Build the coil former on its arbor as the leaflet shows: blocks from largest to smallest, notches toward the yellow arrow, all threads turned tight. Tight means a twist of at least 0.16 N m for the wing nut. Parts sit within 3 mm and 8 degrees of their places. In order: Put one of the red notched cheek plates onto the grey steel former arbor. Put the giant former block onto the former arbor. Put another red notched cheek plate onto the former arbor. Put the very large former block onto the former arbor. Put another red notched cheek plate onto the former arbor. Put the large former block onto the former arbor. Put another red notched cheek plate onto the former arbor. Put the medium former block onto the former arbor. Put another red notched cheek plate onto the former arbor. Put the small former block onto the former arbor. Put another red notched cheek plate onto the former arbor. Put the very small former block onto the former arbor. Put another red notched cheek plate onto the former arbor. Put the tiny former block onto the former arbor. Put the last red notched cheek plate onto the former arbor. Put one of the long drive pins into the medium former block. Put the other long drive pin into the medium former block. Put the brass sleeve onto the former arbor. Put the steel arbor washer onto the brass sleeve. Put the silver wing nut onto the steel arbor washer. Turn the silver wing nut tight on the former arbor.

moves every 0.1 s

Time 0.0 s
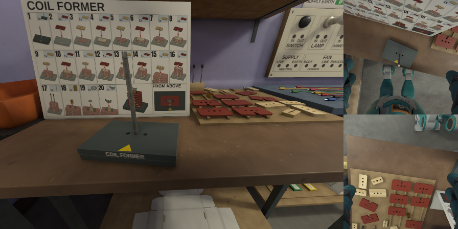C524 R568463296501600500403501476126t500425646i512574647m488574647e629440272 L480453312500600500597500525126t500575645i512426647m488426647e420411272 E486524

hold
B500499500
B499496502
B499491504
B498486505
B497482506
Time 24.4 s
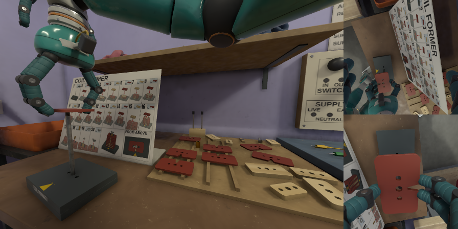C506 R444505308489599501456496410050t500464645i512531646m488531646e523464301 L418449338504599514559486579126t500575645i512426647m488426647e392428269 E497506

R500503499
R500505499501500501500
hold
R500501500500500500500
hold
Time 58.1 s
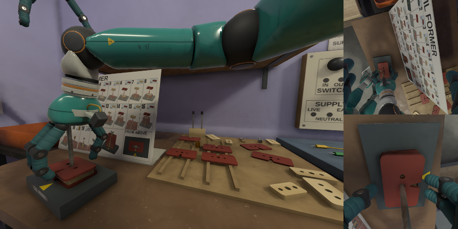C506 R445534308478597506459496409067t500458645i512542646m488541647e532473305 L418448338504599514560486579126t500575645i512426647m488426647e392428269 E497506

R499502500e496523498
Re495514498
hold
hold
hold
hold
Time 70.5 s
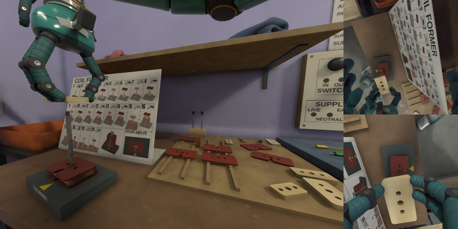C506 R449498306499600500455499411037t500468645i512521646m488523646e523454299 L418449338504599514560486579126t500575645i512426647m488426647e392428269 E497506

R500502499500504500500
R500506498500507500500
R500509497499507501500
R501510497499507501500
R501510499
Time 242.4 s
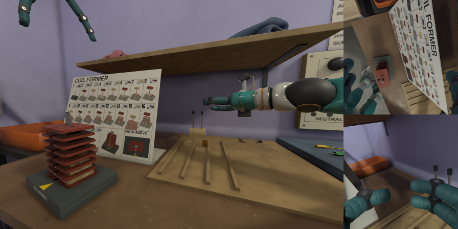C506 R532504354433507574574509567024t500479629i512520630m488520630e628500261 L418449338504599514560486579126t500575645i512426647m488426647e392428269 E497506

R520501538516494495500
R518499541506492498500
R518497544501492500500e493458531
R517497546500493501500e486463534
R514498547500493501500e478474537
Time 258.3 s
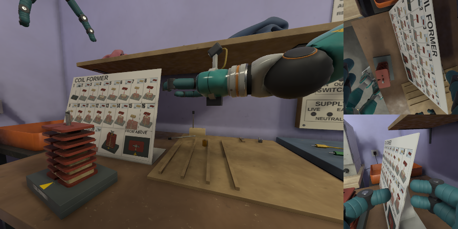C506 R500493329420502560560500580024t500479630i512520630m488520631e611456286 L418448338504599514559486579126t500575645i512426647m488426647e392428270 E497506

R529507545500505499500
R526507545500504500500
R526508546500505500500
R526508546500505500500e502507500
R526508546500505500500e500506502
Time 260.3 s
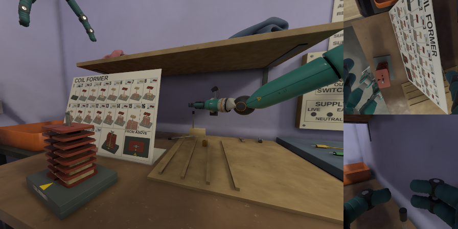C506 R526506396433502575575500567024t500479630i512520630m488520631e601472296 L418449338504599514560486579126t500575645i512426647m488426647e392428269 E497506

R501514501
R502521502
R502525502
R501524501
R501521501
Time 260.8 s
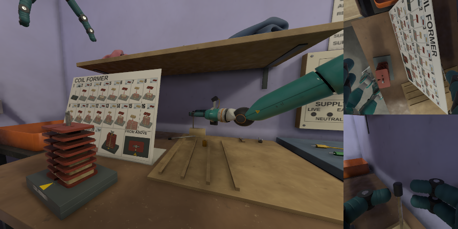C506 R527517397433502574574500567024t500479630i512520630m488520631e599478297 L418449338504599514559486579126t500575645i512426647m488426647e392428269 E497506

R500517501
R500514500
R500508500
hold
hold
Rt500506500i500496501m500496500
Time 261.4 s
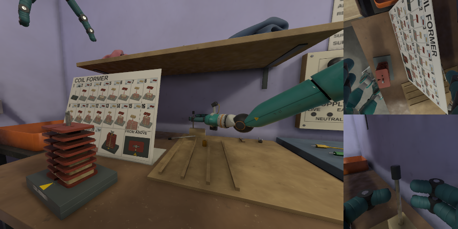C506 R527522397433502574574500567024t500479630i512520630m488520631e597482298 L418449338504599514559486579126t500575645i512426647m488426647e392428269 E497506

Rt500507500m500495500
Ri500495500m500495499
Rt500504500i500495500m500495500
Ri500495500m500495500
Rt500503499i500495500m500495500
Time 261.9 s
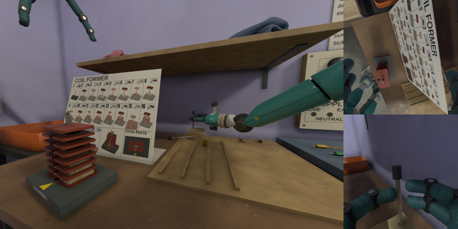C506 R527522397433502574574500567009t500487630i512513631m488513631e597482298 L418449338504599514559486579126t500575645i512426647m488426647e392428269 E497506

Rt500503500i500495500m500495500
Rt500504500i500495500m500495500
Rt500504500i500495500m500495500
Rt500500499i500499499m500500499
Rt500501498i500499498m500499499
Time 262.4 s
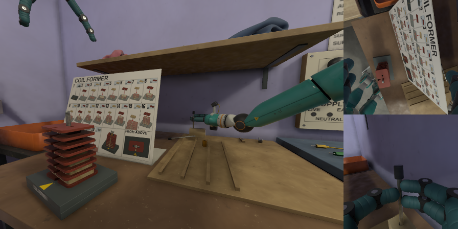C506 R527522397433502574574500567000t500490630i512507631m488507631e597482298 L418449338504599514559486579126t500575645i512426647m488426647e392428269 E497506

Rt500502497i500499498m500499498
hold
Ri500498499m500498499
Rt500503499
hold
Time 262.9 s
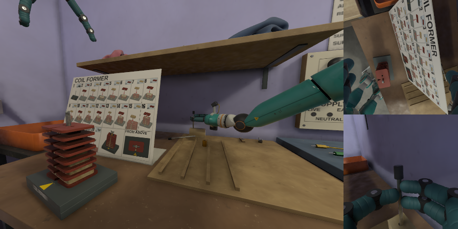C506 R527522397433502574574500567000t500490629i512507630m488507630e597482298 L418449338504599514559486579126t500575645i512426647m488426647e392428269 E497506

hold
R500496500
R500492499
R500486499e503488499
R500482499
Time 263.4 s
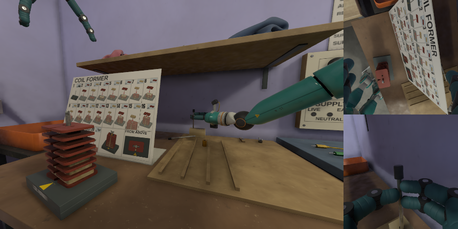C506 R527519397433502574574500567000t500490629i512507630m488507630e598479297 L418449338504599514559486579126t500575645i512426647m488426647e392428269 E497506

R500478500
R500478500
R499480500
R500485500
R500490500
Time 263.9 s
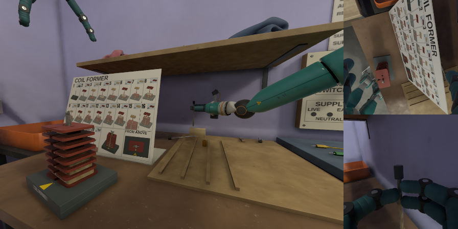C506 R527509397433502575575500567000t500490629i512507630m488507630e601473296 L418449338504599514559486579126t500575645i512426647m488426647e392428269 E497506

hold
hold
hold
R498499492500499500500
R495497483500498500500
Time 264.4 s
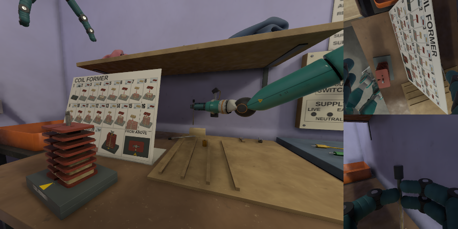C506 R526507394433502574574500567000t500490629i512507630m488507630e601473295 L418449338504599514559486579126t500575645i512426647m488426647e392428269 E497506

R493495472500496500500
R490494463500494499500
R488493459500494499500e516489487
R486492459500494500500e514487487
R485491459500493500500
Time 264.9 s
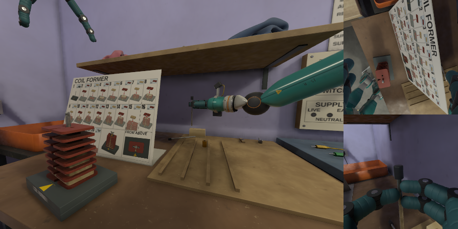C506 R520504374426502567567500574000t500490629i512507630m488507630e610468289 L418449338504599514560486579126t500575645i512426647m488426647e392428269 E497506

R484492460500493500500
R483493461500493500500
R482490462500492500500
R481489462499492499500
R480489462499492499500e503489495 Le501500500
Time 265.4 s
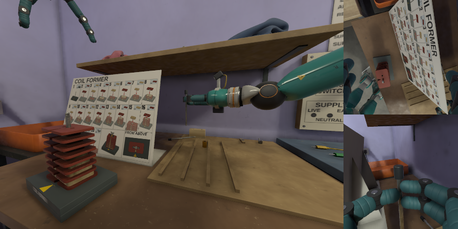C506 R512498354418504557557500582000t500490629i512507630m488507630e616464284 L419448340504599514560486579126t500575645i512426647m488426647e393427271 E497506

R478489463500492500500
R478490463500492500500
R478489464500492500500
R477490465500492500500
R474490466501492501500
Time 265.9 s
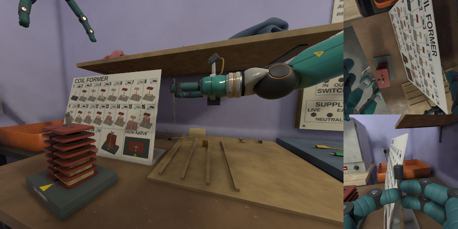C506 R498493333411503545545500590000t500490629i512507630m488507630e615461283 L418449338504599514559486579126t500575645i512426647m488426647e392428269 E497506

R472490467501493501500
R470491469500496501500e482487514
R467491471500499501500
R464492473500502500500
R463492475500503499500
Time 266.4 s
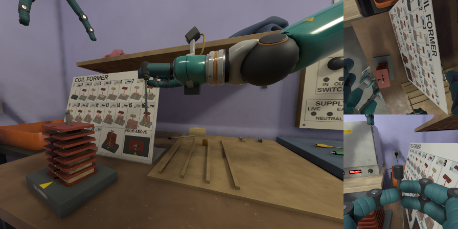C506 R481487317409502542542500591000t500490629i512507630m488507630e603453292 L418448338504599514560486579126t500575645i512426647m488426647e393427269 E497506

R463493477500503499500
R462493479500503500500
R461493479499503500500
R461493480499503500500
R461493480500503500500
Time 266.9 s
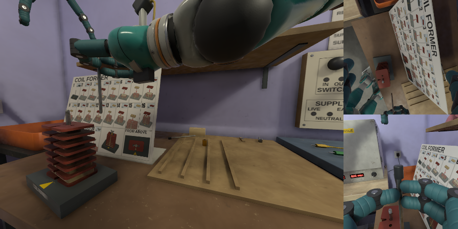C506 R460483306412502547547500588000t500490629i512507630m488507630e575446302 L418448338504599514560486579126t500575645i512426647m488426647e393427269 E497506

R461494481500503500500
R463498488500503500500
R467502496
R473506505
R479509511
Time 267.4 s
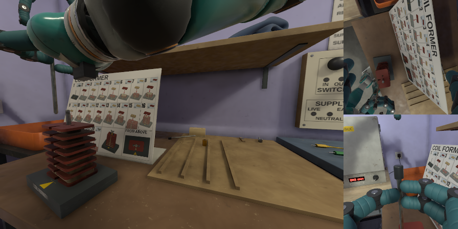C506 R442484304413502550550500587000t500490629i512507630m488507630e552446305 L418448338504599514559486579126t500575645i512426647m488426647e393427269 E497506

R485509513
R490508511
R495504507
R498501502500501500500
R500500500
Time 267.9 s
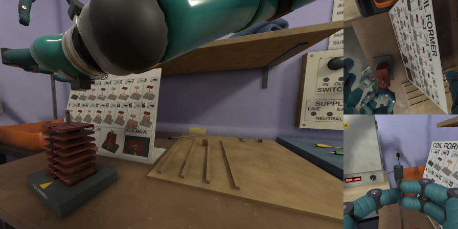C506 R438487307414502550550500586000t500490629i512507630m488507630e548450305 L418448338504599514560486579126t500575645i512426647m488426647e393427269 E497506

hold
R501500501
R503501503500500501500
R506502504
R507503504501500501500
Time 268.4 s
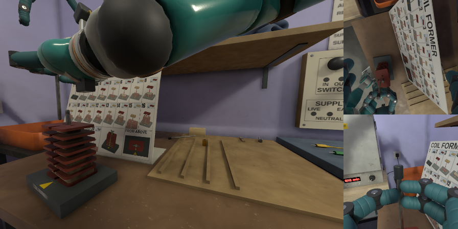C506 R440487309414501550550500586000t500490629i512507630m488507630e550450306 L418448338504599514559486579126t500575645i512426647m488426647e393427269 E497506

R505503504
R502504504501500501500
R499503502
R498504501
R499504501
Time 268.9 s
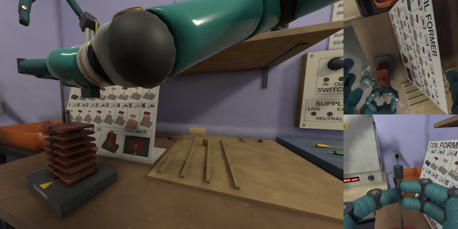C506 R440489310414500550550500586000t500490629i512507630m488507630e551453306 L418448338504599514559486579126t500575645i512426647m488426647e393427269 E497506

R500504500
R500503500
hold
hold
hold
R500506500
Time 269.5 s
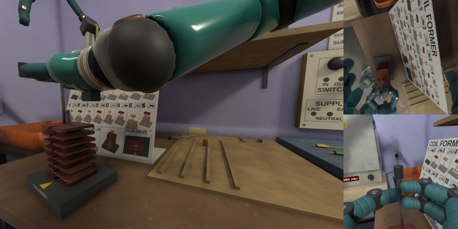C506 R440490310414500550550500586000t500490629i512507630m488507630e551454307 L418448338504599514559486579126t500575645i512426647m488426647e393427269 E497506

R500513500e496507502
R500517500
R500518500
R501520500
R500520500
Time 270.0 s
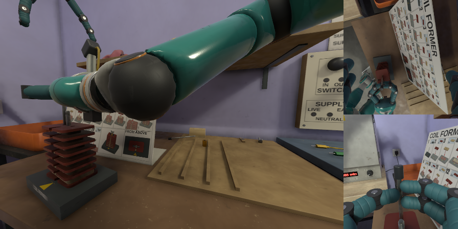C506 R440500310413500550550500587000t500490629i512507630m488507630e549461308 L418449338504599514559486579126t500575645i512426647m488426647e392428269 E497506

R500519500
R500517500
R500514500
R500510500t500502499
R500506500t500501500i500499500m500499500
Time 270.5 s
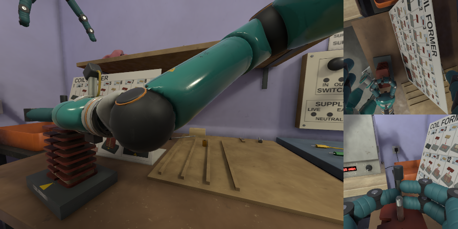C506 R440508310413499550550500587000t500490629i512507630m488507630e547468308 L418449338504599514559486579126t500575645i512426647m488426647e392427269 E497506

Rt500499500i500501500m500501500
Rt500497500i500503500m500503500
Rt500495500i500505500m500505500
Rt500492500i500508500m500509500
Rt500491501i500510501m500510501
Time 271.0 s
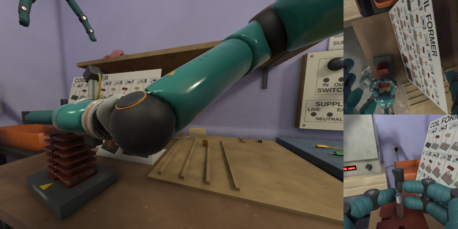C506 R440508310413500550550500587009t500485629i512512630m488512630e547468308 L418449338504599514559486579126t500575645i512426647m488426647e392427269 E497506

hold
Rt500496500
Rm500502500
Ri500501500
Ri500501500m500501500
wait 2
R500496500
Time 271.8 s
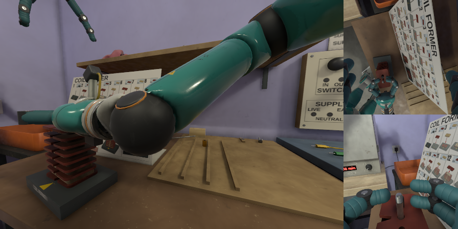C506 R440508310413500550550500587024t500478630i512520631m488520631e547468308 L418449338504599514559486579126t500575645i512426647m488426647e392427269 E497506

R500490500
R500483500
R500480500
R500482500
R500488500
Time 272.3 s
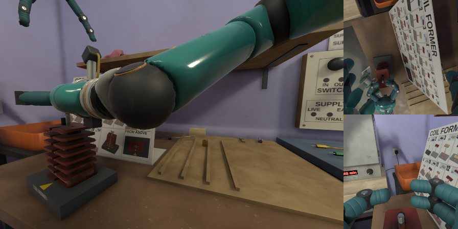C506 R440500310413500550550500587024t500478630i512520631m488520631e549462308 L418449338504599514559486579126t500575645i512426647m488426647e392427269 E497506

R500494500
R500498500
hold
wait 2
R500500499
R499499497498498501500
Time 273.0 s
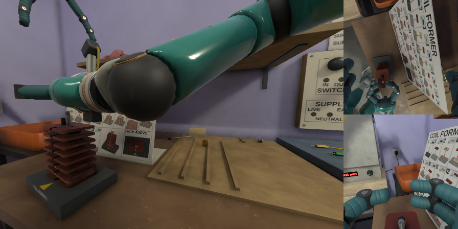C506 R440499310413500550550500587024t500478630i512520631m488520631e549461308 L418449338504599514559486579126t500575645i512426647m488426647e392427269 E497506

R497498495497496501500
R496498493496495502500
R495497490495493503500
R494496487494491503500e510507502
R494493485494489503500e513510502
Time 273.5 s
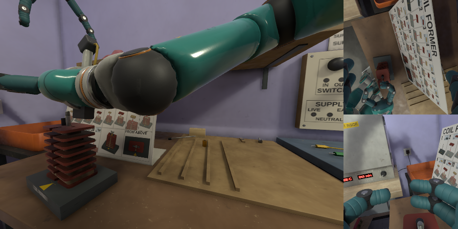C506 R437497304408500538538510592024t500478630i512520631m488520631e552462308 L418449338504599514560486579126t500575645i512426647m488426647e392427269 E497506

R495492483493488503500e514509502
R496491481492487503500e513511501
R498490479492485503500
R500489477493484503500
R503490477493483502500e519515500
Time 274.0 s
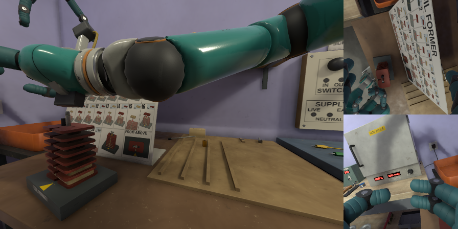C506 R436492292401499513512525596024t500478630i512520631m488520631e559468309 L418449338504599514560486579126t500575645i512426647m488426647e392428269 E497506

R506490478494483501500e522516500
R510491479495483500500
R513493479496483498500
R517496480497483496500
R521500482498483495500
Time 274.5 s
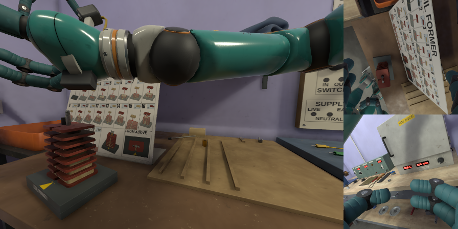C506 R443488280402503482484533593024t500478630i512520631m488520631e571475308 L418448338504599514559486579126t500575645i512426647m488426647e392427269 E497506

R525505486499485492500
R528510490501487490500e524516492
R531514494502488488500e525517491
R534521499503490485500e525516490
R536524503504492482500e524512490
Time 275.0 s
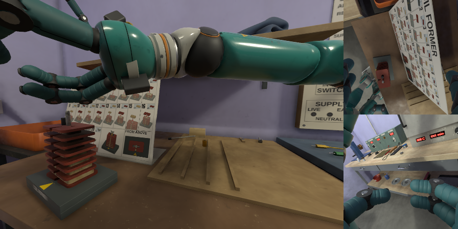C506 R460497276411526462472537589024t500478630i512520631m488520631e585483303 L418449338504599514559486579126t500575645i512426647m488426647e392427269 E497506

R539527507505495480500e523511489
R542530511505498479500e524512487
R544532516505500478500e523509487
R547531519506502477500e521506487
R549530521506505476500e520506487
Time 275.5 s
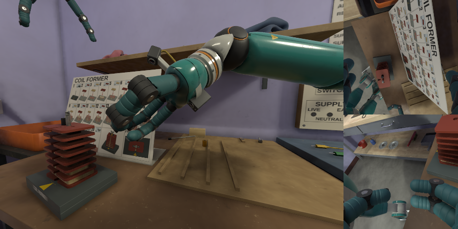C506 R481512283427558465485537592024t500478630i512520631m488520631e598489296 L418449338504599514560486579126t500575645i512426647m488426647e392428269 E497506

R552528523506507475500e519504487
R554526524505509475500e517502487
R554522523505510476500e516502487
R554518521505510477500e514501488
R553514519504511478500e512501489
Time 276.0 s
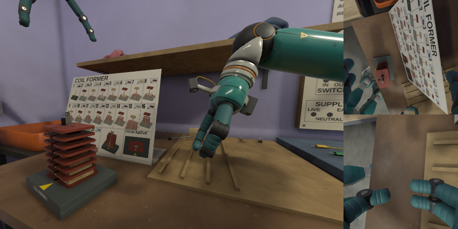C506 R514527297458589484520526595024t500478630i512520631m488520631e609491288 L418449338504599514559486579126t500575645i512426647m488426647e392427269 E497506

R551510518504512479500e511499490
R548507515504511480500e510499491
R545504512504510482500e509500491
R540502510504510484500e509500492
R534501507503509487500e507500493
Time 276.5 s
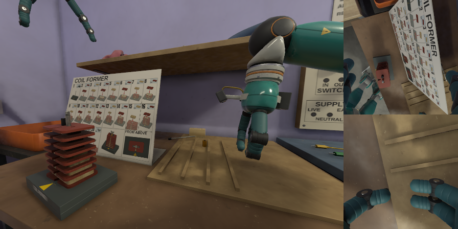C506 R538529305485599496544510589024t500478630i512520631m488520631e615491282 L418449338504599514559486579126t500575645i512426647m488426647e392428269 E497506

R529499505502508489500e505499495
R523498504502506491500e504498496
R517499503501504493500e502499498
R511499502501503495500e501500499
R505500501
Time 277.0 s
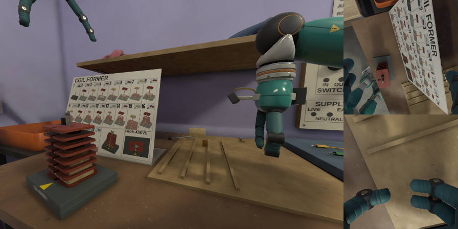C506 R550529307500600500554500584024t500478630i512520631m488520631e617490280 L418449338504599514559486579126t500575645i512426647m488426647e392427269 E497506

hold
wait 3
R499500499
hold
hold
hold
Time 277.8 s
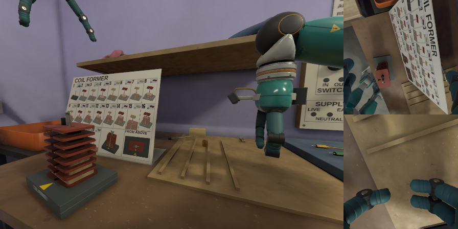C506 R550529306500600500554500584024t500478630i512520631m488520631e617490280 L418449338504599514559486579126t500575645i512426647m488426647e392427269 E497506

B500500504
B500500516
B500500533
B500500549
B500500560
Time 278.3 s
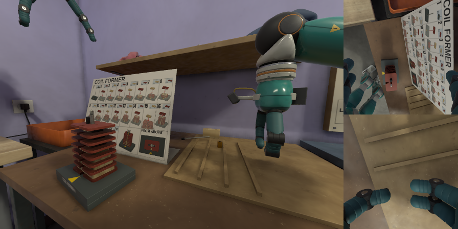C506 R548527311500600500551500586024t500478630i512520631m488520631e618488284 L416447339504599514557486581126t500575645i512426647m488426647e394426272 E497506

B500500565
B500500565
B500500560
B500500549
B500500534
